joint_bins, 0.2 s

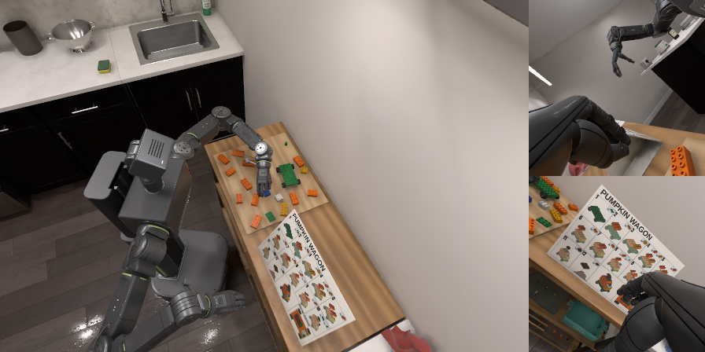R joints 123 99 -91 131 -79 81 -170, 360 -339 1061, 0 0 -100, 91 42 0, 81, tips 13 -10 103, 18 89 104, 3 90 105, -11 90 102, -24 88 86. L joints 58 70 -61 117 140 -45 -69, 427 127 971, 9 -57 -82, -4 82 -57, 0, tips 13 -35 104, 20 -42 105, 6 -42 105, -8 -34 51, -18 -34 46. Torso joints 650. Base. Camera 480 -496 2068, -4 55 -83, 99 10 2

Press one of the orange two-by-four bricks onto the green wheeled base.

128 129 128 128 128 127 128 255 128 128 128 128 128 128 128 128 128 128 128 128 128 128 128 169 105 86 122 124 122 134 0 128 128 128 128 128 128 128 128 128 128 128 128 128 128 128 129 128 128 128
